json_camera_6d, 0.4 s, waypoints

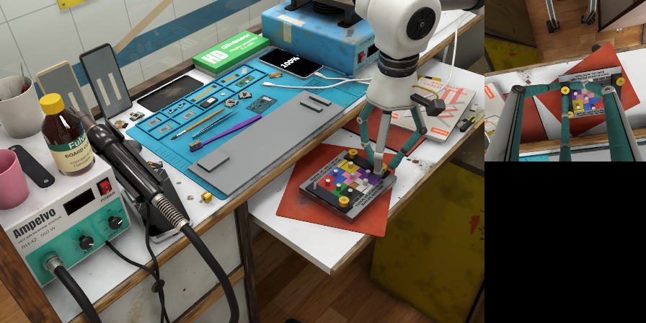R 260 7 861, 8 75 65, -99 11 0, 23, tips 0 -18 199, 15 9 199, -16 9 199. Base. Camera 1339, -8 -75 -65
{"arm": {"position": [0.260, 0.007, 0.861], "rotation": [0.078, 0.647, -0.759, -0.994, 0.114, -0.005], "gripper": 0.023, "thumb": [0.000, -0.018, 0.199], "index": [0.015, 0.009, 0.199], "middle": [-0.016, 0.009, 0.199]}, "base": [0.000, 0.000, 0.000]}

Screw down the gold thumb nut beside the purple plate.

{"arm": {"position": [0.260, 0.007, 0.862], "rotation": [0.122, 0.641, -0.758, -0.989, 0.144, -0.038], "gripper": 0.024, "thumb": [0.000, -0.018, 0.199], "index": [0.016, 0.009, 0.199], "middle": [-0.015, 0.009, 0.199]}, "base": [0.000, 0.000, 0.000]}
